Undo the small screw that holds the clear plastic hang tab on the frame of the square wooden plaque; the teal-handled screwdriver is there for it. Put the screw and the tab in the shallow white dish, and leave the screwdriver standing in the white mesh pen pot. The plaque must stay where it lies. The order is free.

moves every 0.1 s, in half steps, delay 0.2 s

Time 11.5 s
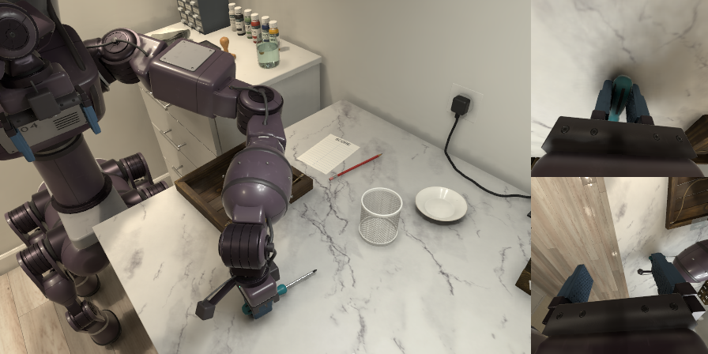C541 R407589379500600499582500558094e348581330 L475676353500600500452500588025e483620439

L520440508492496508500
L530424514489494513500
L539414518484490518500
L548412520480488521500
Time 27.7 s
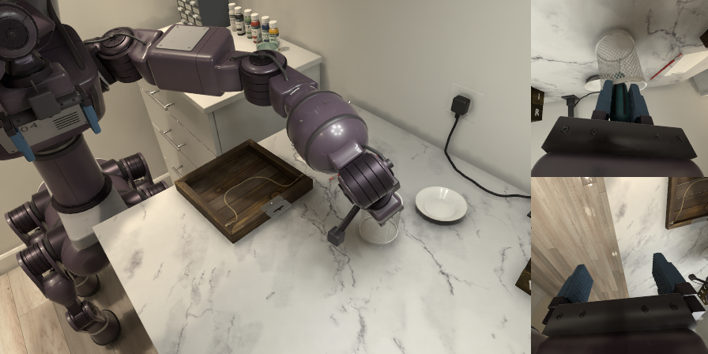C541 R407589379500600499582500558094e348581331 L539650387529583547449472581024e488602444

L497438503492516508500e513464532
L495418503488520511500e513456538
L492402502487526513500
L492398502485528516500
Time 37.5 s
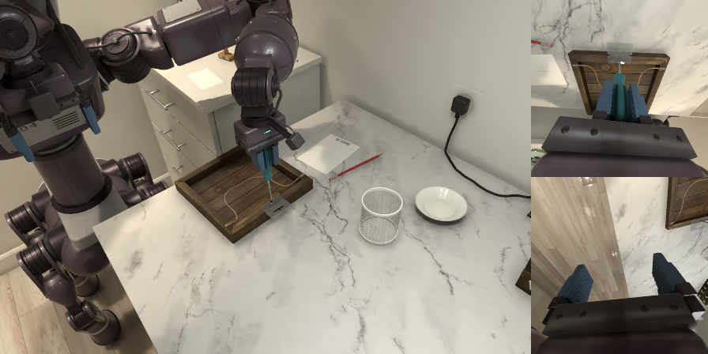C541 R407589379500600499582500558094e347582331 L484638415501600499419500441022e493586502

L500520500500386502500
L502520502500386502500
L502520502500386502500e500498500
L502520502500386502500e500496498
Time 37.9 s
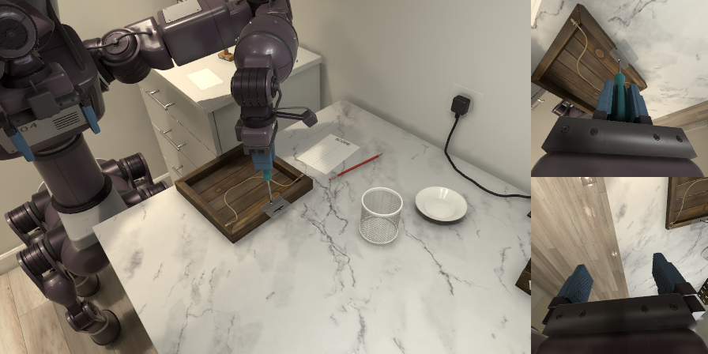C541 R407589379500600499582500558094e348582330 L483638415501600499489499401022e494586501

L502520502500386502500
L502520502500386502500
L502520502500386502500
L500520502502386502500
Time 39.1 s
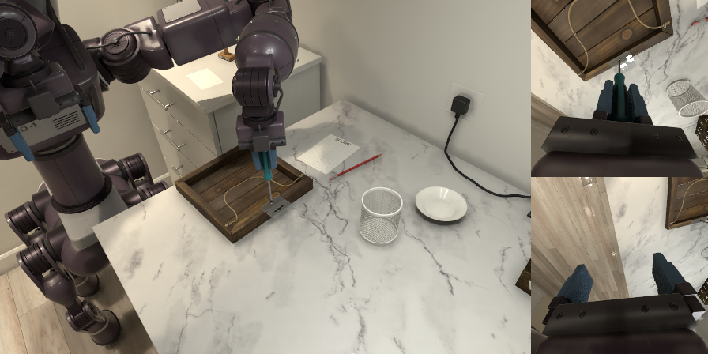C541 R407589379500600499582500558094e348582331 L484638414500600499600500498022e493585502

L500510498500416502500e500494500
L500510500498398500500
L500510500498396500500
L502510500498394502500
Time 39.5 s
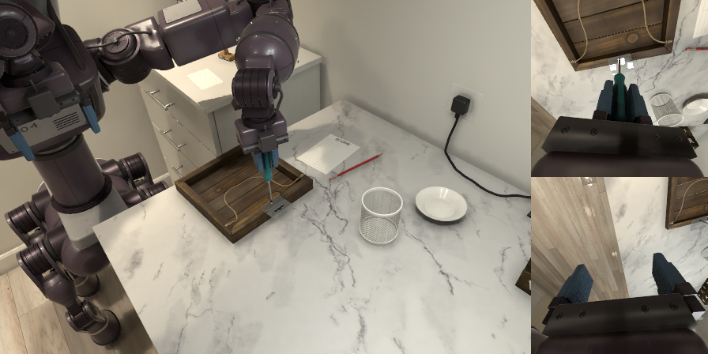C541 R407589379500600499582500558094e348581331 L484638414501600500592499538022e494585501

L502510500498394502500
L500510500498394502500
L500510500498394500500
L500510500498394502500e499492504
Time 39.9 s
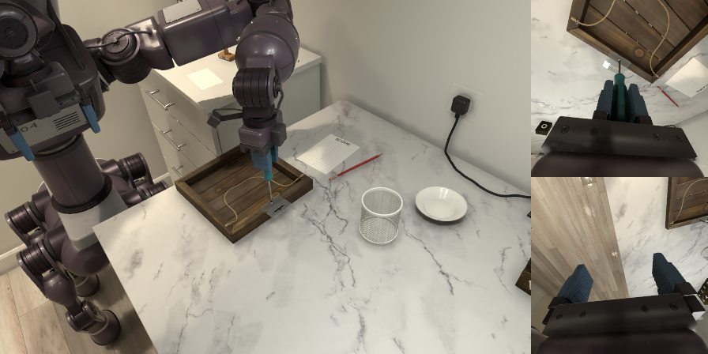C541 R407589379500600499582500558094e348581331 L484638414501600500539500592022e494585501

L500510500498394502500
L498510500498394502500
L498510500498394500500
L498510500498392502500
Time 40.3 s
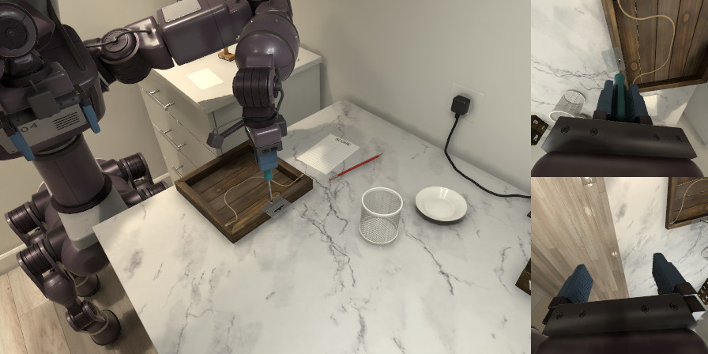C541 R407589379500600499582500558094e348581330 L484638414501600500463500593022e493584501

L500510498498400502500
L500508498500438502500
L500510498498476502500
hold
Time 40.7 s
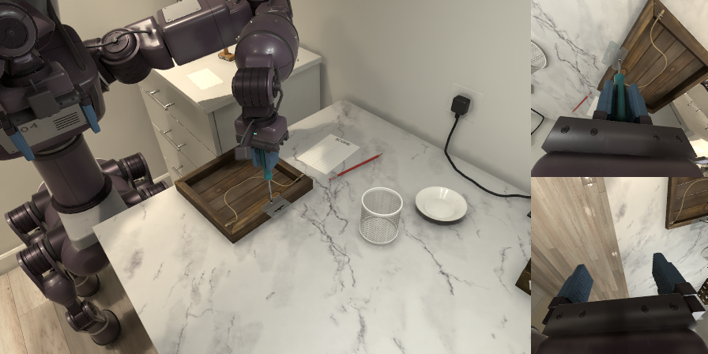C541 R407589379500600499582500558094e348581331 L484638414501600500411501545022e493585501

hold
hold
L500502498
L500496498500508500500
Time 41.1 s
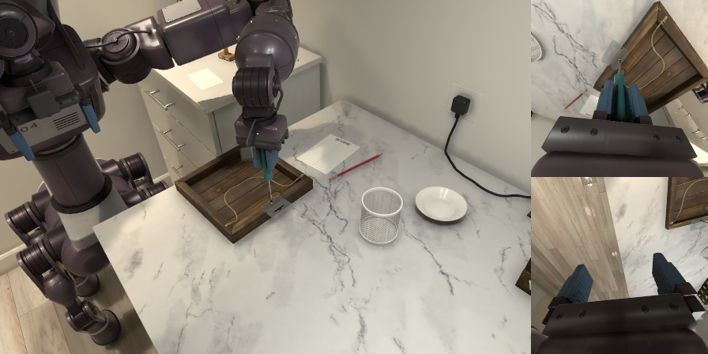C541 R407589379500600499582500558094e348581331 L484638414501600500409501541022e493585501

L502496498500546500500
L500496500500588500500
L500500500500606500500e500498498
L500504500500610500500
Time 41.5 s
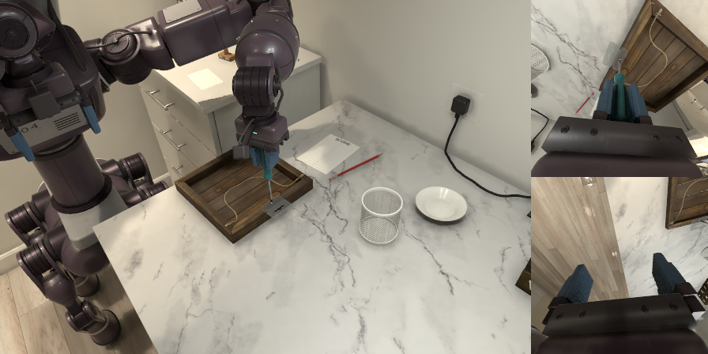C541 R407589379500600499582500558094e348582330 L484637414500600500421500561022e493585501

L502502498502612500500
L500500500502612500500
L500500500500610500500e499498496
L500502500500610500500
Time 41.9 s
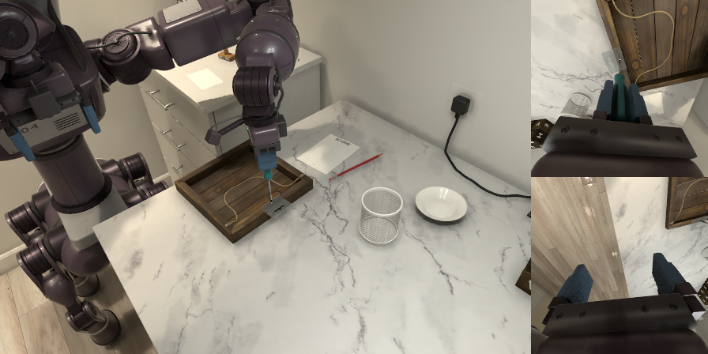C541 R407589379500600499582500558094e348582330 L484637414500600500492500600022e493585501

L500502498502612500500
L498504498502612500500
L500502500500612500500
L500500500500612500500e500496500
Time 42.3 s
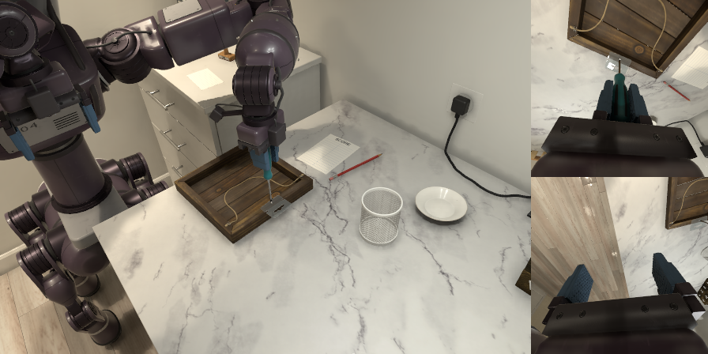C541 R407589379500600499582500558094e348581331 L484637414500600500568500573022e493585501

L498500500500610498500
L498502500500610498500
L500500502502612500500
L500500502502612500500
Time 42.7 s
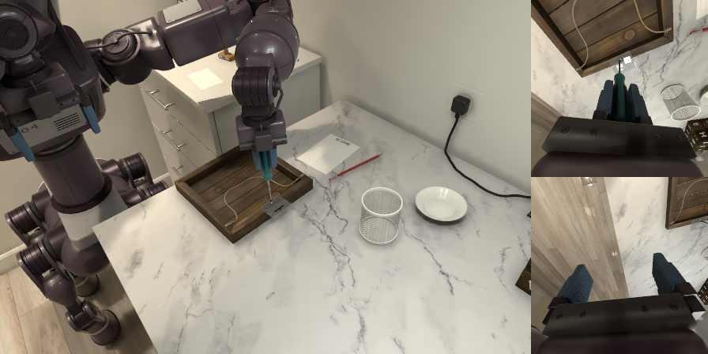C541 R407589379500600499582500558094e348582330 L484638414500600499600500499022e494585501

L500502500500612500500
L500502500500612500500e498496502
L500500500502610500500
L498498500500610498500
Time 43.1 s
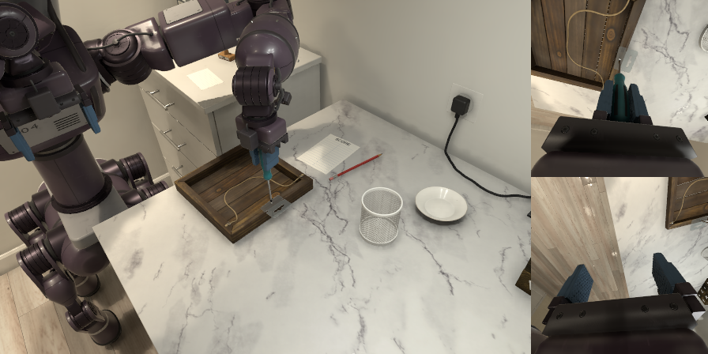C541 R407589379500600499582500558094e348582330 L484638414500600500566500425022e494586501

L498504502500612500500
L502502500500612500500
L502498500500612498500
L500498502500612498500e500498498
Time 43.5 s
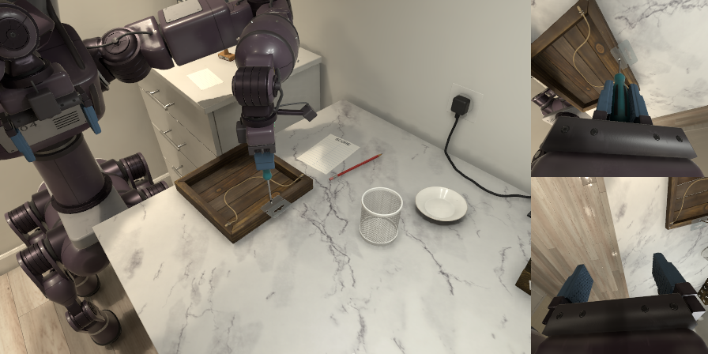C541 R408589379500600499582500558094e347581331 L484638414500600500489500401022e493586501

L500500500502610500500
L502502500502610500500
L500500500500612500500e500498498
L500500502500604500500
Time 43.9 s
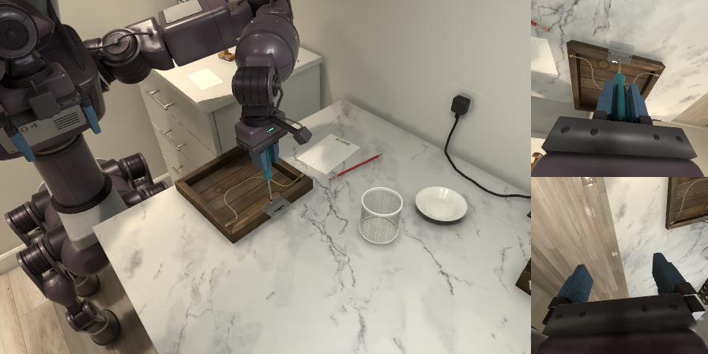C541 R407589379500600499582500558094e348582331 L484638414500600500419500441022e494586501

L500506500500566500500
L500512500
L500508500
L500508500500500500500
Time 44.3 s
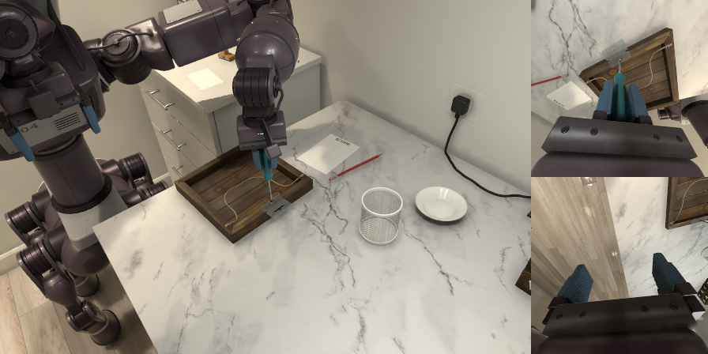C541 R407589379500600499582500558094e348582330 L484638414500600500400500498022e494586501

hold
hold
L500508500500452500500
L500508500498406500500
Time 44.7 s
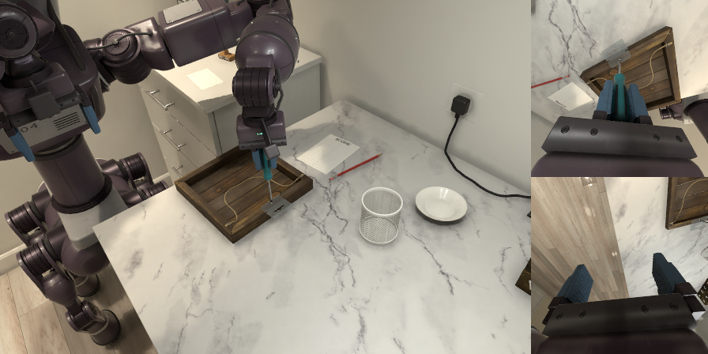C541 R407589379500600499582500558094e348582330 L484638414500600500400500499022e494586501

L500508500498388500500
L500508498498386502500e499496496
L500508498500384502500e500494498
L500508498498384500500
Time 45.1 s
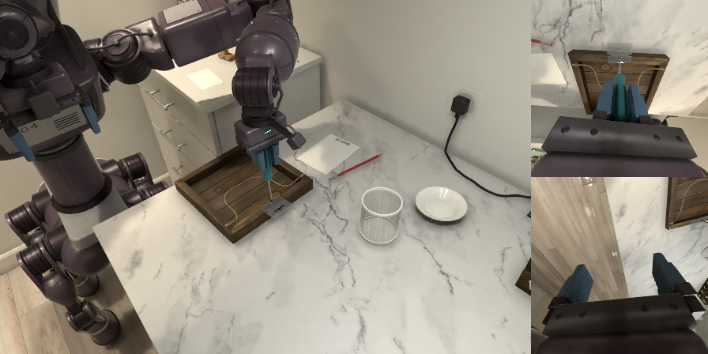C541 R407589379500600499582500558094e348582330 L484638415500600500420500440022e494586501

L500508500498386500500
L500508498498386502500
L500508498500386502500
L500508498500386500500
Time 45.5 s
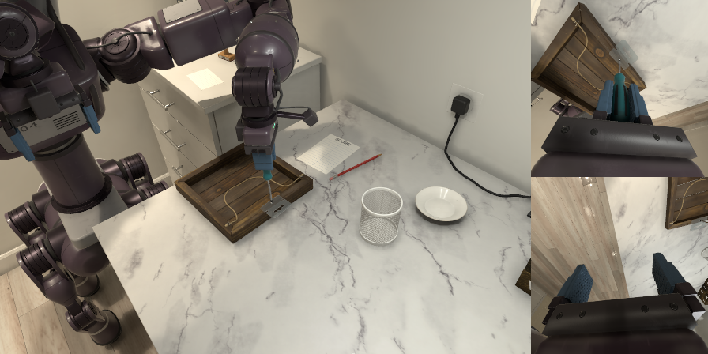C541 R407589379500600499582500558094e348581331 L484638414500600500492500400022e494586501

L500508500498386500500
L500508500498384502500e500496498
L502508498498384502500e500494498
L500508498498386502500e500500498
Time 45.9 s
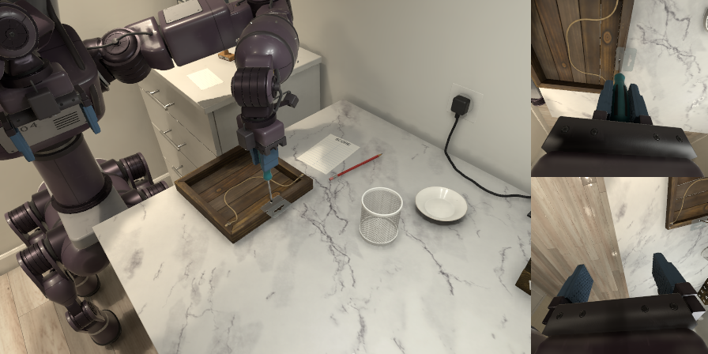C541 R407589379500600499582500558094e348581331 L484638414501600500568499427022e494586501

L500508500498386500500
L500508500498386500500
L502508498498386502500
L502508498498384502500e500496498
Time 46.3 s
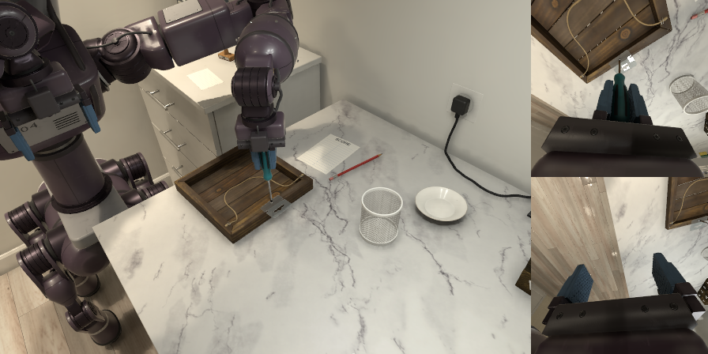C541 R407589379500600499582500558094e348581331 L484638414501600500600499502022e494586501

L500508500498384502500
L500508500498386500500
L500508500498386500500
L500508500498386502500
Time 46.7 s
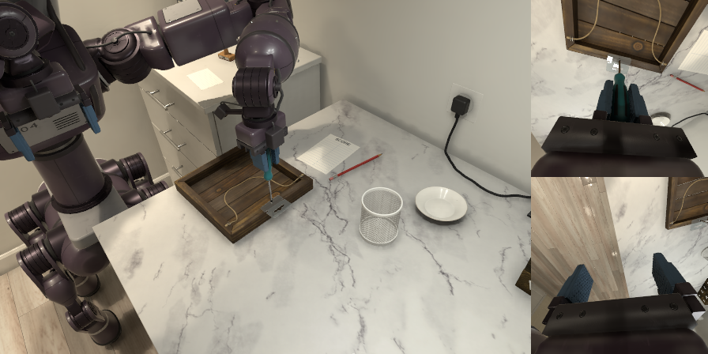C541 R407589379500600499582500558094e348582331 L484638414501600500573499568022e494585501

L500508500498386502500
L500508500498386500500e499494504
L500508500498386500500
L500508500498384500500
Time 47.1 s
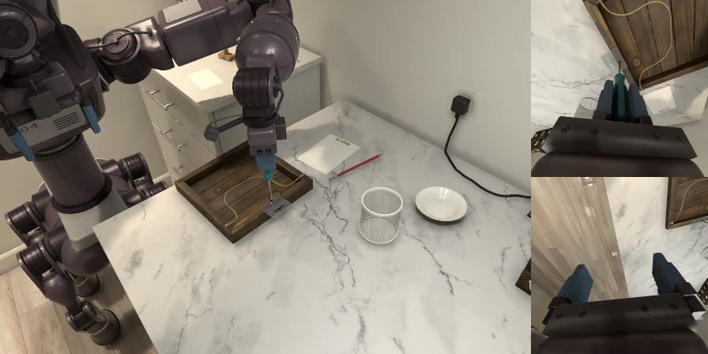C541 R407589379500600499582500558094e348582331 L484638414500600500488500599022e494585501

L500508500498384500500
L500508498498394500500
L500502498498432500500
L500496498498482500500
